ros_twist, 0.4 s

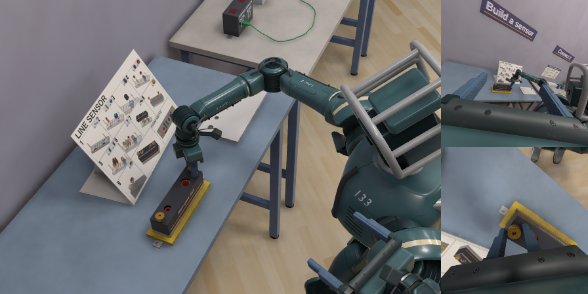R 511 -333 93, 0 -1 -100, -30 96 -1, 34. L 238 267 531, 59 -80 -7, -78 -59 20, 110. Base. Camera 441 828 1388, -1 -69 -72, -100 8 -6

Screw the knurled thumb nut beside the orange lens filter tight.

right_twist: {linear: {x: 0.000, y: 0.000, z: 0.000}, angular: {x: 0.00, y: 0.00, z: 0.01}}
right_gripper: {position: 0.000}
left_twist: {linear: {x: 0.000, y: 0.000, z: 0.000}, angular: {x: 0.00, y: 0.00, z: 0.00}}
left_gripper: {position: 0.110}
cmd_vel: {linear: {x: 0.000, y: 0.000}, angular: {z: 0.000}}
